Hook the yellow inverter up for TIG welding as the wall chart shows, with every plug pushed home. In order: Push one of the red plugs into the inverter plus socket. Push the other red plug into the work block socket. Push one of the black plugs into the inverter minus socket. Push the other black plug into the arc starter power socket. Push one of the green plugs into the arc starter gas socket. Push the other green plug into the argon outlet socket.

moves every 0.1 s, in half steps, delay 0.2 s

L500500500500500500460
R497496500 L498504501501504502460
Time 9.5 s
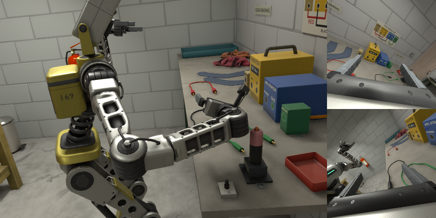C522 R534578459491507599591541506110e471578381 L466519585597507478481470407110e410584617

R496490501 L498512504505508503460
R490476501 L496528511511512507473
R483460499 L494544518515518511500
R479452497497504500500 L491552523516522513500
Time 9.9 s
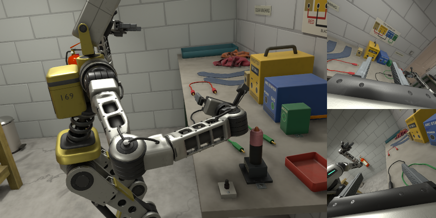C522 R533575459491507599591541506110e471576380 L466522586596511473476474407043e411587616

R478450495490512501500 L491556526516522513500
R479452491486518502500 L494558526519522513500e474522485
R483454486482524500500 L495558528519522513500e450512490
R485456479479528500500 L495556528519522513500e442504494
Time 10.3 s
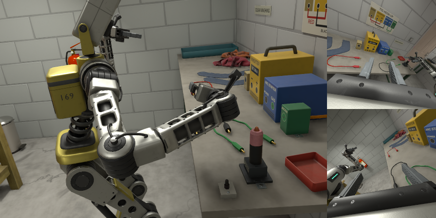C522 R529564458499513599591541495110e464574377 L464534592588523459462483409043e410593612

R485458473477530501500 L495556528517522511500e445498497
R486460468479530502500 L495556528517522511500e446492498
R486462465479528502500 L493556529517522511500e448484500
R486464459477528501500 L493556529517522511500e450478500
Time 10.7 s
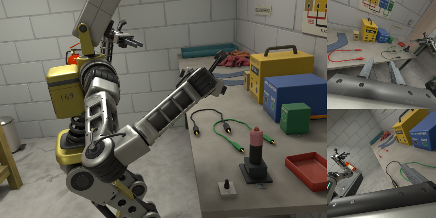C522 R525555452520530593586539468110e457575376 L463546598577537449448490415043e398593611

R488468455477528501500 L490558529517522511500e453474503
R488470452479528502500 L486558527517522511500e456472503
R487474451479528502500 L485556526519522510500e459468504
R489474449477528501500 L484556527519522510500e461464504
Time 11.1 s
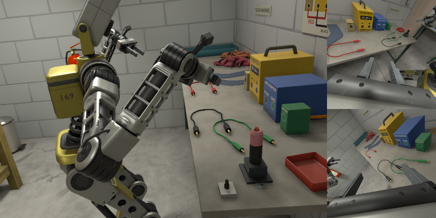C522 R522548443539545580576533444110e455574375 L461559604564550442435496424043e387588612

R489474449476528502500 L481558527517524511500e468462506
R487474448476528502500 L479558525517524511500e474462506
R487476448477528501500 L479556525517522511500e478466505
R487476448477530501500 L479554525516522510500e484468506
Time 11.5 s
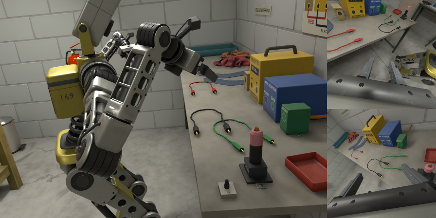C522 R519542431554559560561522424110e457570374 L457572610549563439422500437043e380580613

R489476449477530501500 L482552525516524510500e495470510
R491480458479528502500 L485544523517524511500e502474512
R494486468479526502500 L489530515516522510500e507476512
R498492479483520501500 L492518509514516507500
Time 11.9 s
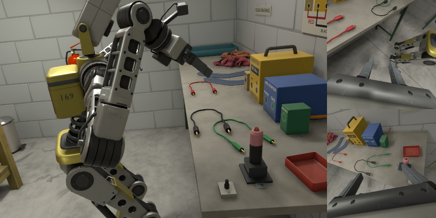C522 R516537420564568536542508410110e460564373 L453583616533573441412500452043e379573615

R499498490490512501500 L497508505508510504500
R500500497494506500500 L498502501504504502500
L500500500501502502500
R500500500
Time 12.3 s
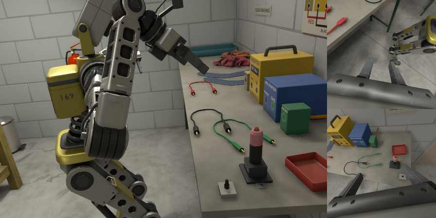C522 R516536417567571523532500405110e462560373 L452585617525578443408500460043e380570616

hold
hold
B502500495
B508500484
B516500468
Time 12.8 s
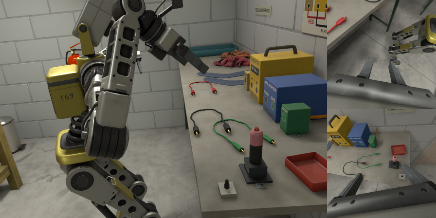C522 R516536417567571523532500405110e462560373 L452585617525579443408500460043e381570617

R502502499 L504502499 B524499453
L504500499 B529498442
B532498435
L502500499 B534498432
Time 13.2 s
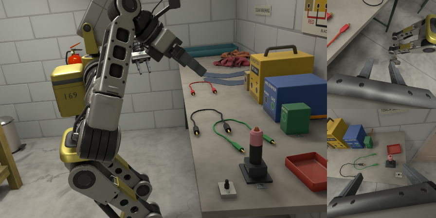C522 R514536409569570515521500402110e455560371 L473586614518578441404500471043e406570623

R500500500 B534498433
B531498438
B526499447
B520499459
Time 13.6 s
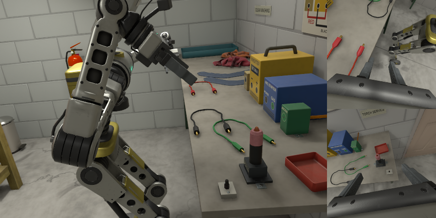C522 R509536393571571501501500400110e443560369 L511586603505579438400500491043e447570625

B512499474
R500500500 L498500501 B505500490
L495498504
R500498503
